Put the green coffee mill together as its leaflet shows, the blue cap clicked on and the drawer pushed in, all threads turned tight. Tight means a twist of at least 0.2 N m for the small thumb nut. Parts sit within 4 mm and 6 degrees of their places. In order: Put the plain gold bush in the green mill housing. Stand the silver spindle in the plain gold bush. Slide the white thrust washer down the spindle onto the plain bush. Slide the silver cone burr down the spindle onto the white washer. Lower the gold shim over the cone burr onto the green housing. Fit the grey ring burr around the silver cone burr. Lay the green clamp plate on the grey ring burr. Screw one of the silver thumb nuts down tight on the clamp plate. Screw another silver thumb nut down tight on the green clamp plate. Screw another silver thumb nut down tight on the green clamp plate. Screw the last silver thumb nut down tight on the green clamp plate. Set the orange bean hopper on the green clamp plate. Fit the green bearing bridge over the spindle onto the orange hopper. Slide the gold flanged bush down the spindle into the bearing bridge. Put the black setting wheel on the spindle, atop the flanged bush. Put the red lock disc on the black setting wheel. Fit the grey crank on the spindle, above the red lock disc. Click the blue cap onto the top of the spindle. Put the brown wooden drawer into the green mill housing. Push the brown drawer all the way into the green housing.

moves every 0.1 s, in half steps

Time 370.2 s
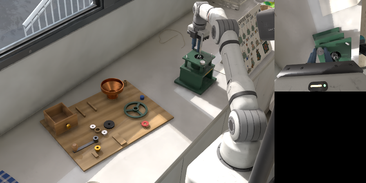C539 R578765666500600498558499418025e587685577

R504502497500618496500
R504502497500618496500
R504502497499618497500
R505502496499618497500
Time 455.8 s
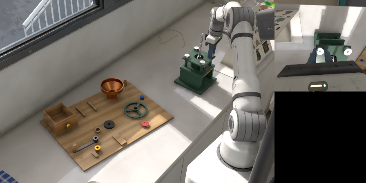C539 R595765652498600501439499421025e596667567

R501492494496616500500
R499492493497616501500
R499492493497616501500
R498492492496614500500
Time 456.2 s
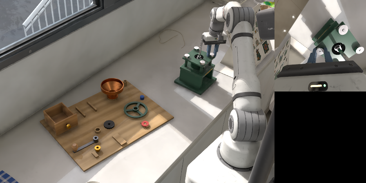C539 R596765652499600501400499493025e596666567

R498492492496614500500
R497492494497616501500
R496494495499618502500
R496494498499618502500
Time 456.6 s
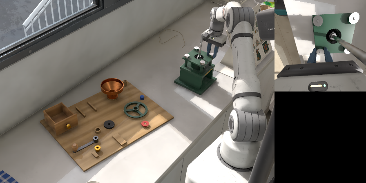C539 R596764652498600500427499568025e596667567

R498496499498608499500
R500496500500570500500
R501498498500528500500
R501498498
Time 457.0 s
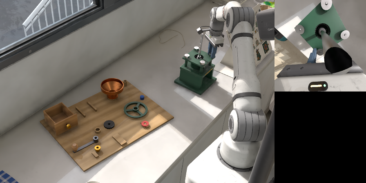C539 R595764652498600500469499595025e596666567

hold
R501498498500508500500
R501498498498538499500
R501498498498572499500
